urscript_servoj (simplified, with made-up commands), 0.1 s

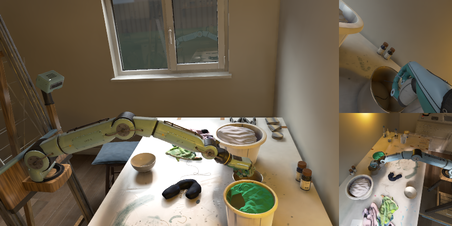R joints -11 69 -5 48 1 9 4, 1150 89 111, 30 3 -95, 95 10 31, 0, tips 17 40 106, 19 51 107, 7 45 64, -10 42 57, -22 41 52. Torso joints 609. Camera 1064 -928 868, -22 90 -38, 97 20 -9
servoj([-0.1892, 1.1987, -0.0931, 0.8366, 0.0255, 0.1526, 0.0762])
rq_move(255)
set_thumb([0.017, 0.040, 0.106])
set_index([0.019, 0.051, 0.107])
set_middle([0.007, 0.045, 0.064])
set_ring([-0.010, 0.042, 0.057])
set_little([-0.022, 0.041, 0.052])
set_torso([0.609])

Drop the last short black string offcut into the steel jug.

servoj([-0.1930, 1.2008, -0.0977, 0.8458, 0.0264, 0.1322, 0.0792])
set_thumb([0.018, 0.043, 0.104])
set_index([0.020, 0.048, 0.105])
set_middle([0.007, 0.044, 0.065])
set_ring([-0.010, 0.042, 0.058])
set_little([-0.021, 0.041, 0.053])
